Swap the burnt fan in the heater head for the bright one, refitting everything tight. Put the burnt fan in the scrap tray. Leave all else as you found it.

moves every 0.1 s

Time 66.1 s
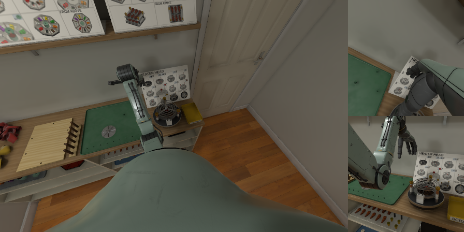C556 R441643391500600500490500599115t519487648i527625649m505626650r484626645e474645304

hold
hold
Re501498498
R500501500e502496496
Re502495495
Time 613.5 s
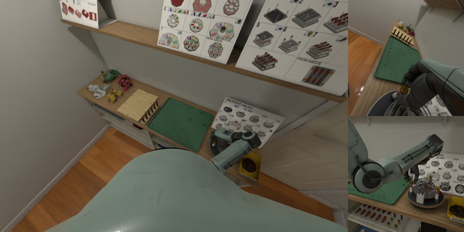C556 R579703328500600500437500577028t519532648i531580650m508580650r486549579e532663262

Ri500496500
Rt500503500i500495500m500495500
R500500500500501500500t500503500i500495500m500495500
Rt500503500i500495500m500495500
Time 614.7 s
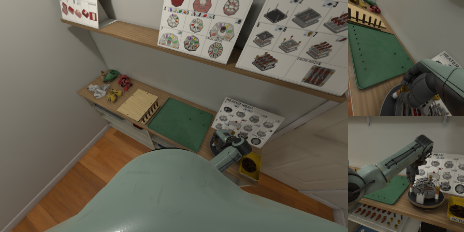C556 R579703329500600499499501600016t519537648i531573650m508573650r487549574e518668254

R500500500501537499500t502512497i499493498r500501497
R500500500501535499500i499494498r500501497
R500500500500533499500r500501497
R500500500500531500500r500501497
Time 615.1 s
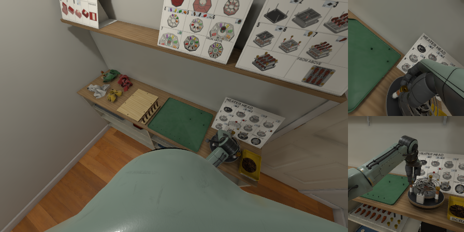C556 R579703328500600500549500587016t520538648i531573650m507572650r486550570e506669247

R500500500500530500500
R500500500500530499500
R500500500500530499500r500501499
R500500500500531500500
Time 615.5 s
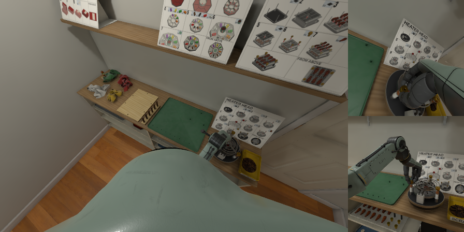C556 R579703328500600500583500556016t520538648i531573650m507572650r486551568e503670245

R500500501500531500500
R500500501500532500500
R500500500500533500500
R500500500499535500500
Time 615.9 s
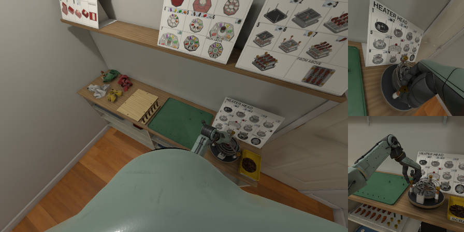C556 R579703328500600501600500509016t520538648i531573650m507572650r486551568e505669249

R500501500499537500500
R501501500499538501500t500511497
R501500500499534501500
R500500500499528501500
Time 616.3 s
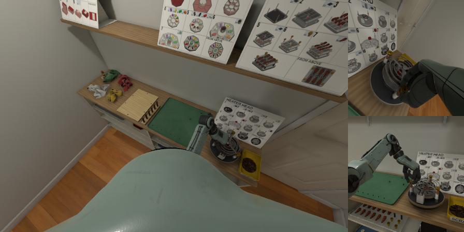C556 R579703328501600500591499458016t519538648i531572650m507572650r486551568e511667261

R500500500500517501500
hold
Rt502510497
Rt501507498i499496499m501497498
